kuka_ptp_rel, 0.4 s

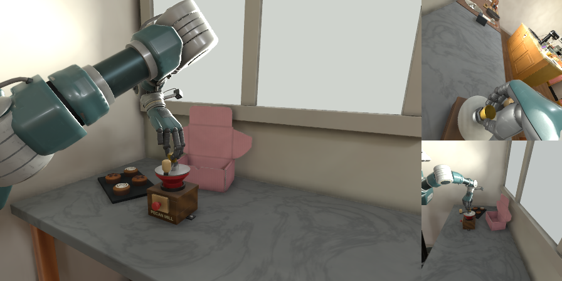R joints 125 25 -124 99 -67 107 -9, 479 -149 191, 1 0 -100, -36 -93 0, 20, tips 13 29 124, 24 64 125, 6 64 125, -10 43 56, -22 42 51. Torso joints 655. Base. Camera -106 -576 398, 87 44 -23, 46 -89 1

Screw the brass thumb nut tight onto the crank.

PTP_REL {A1 -0.12, A2 -0.04, A3 -0.05, A4 -0.05, A5 -0.05, A6 -0.08, A7 -0.02}
GRIP(26.2)
SET_thumb({thumb_x -9.0, thumb_y -29.7, thumb_z 10.6})
SET_index({index_x 2.7, index_y 17.8, index_z 5.3})
SET_middle({middle_x 0.2, middle_y 14.9, middle_z 5.7})
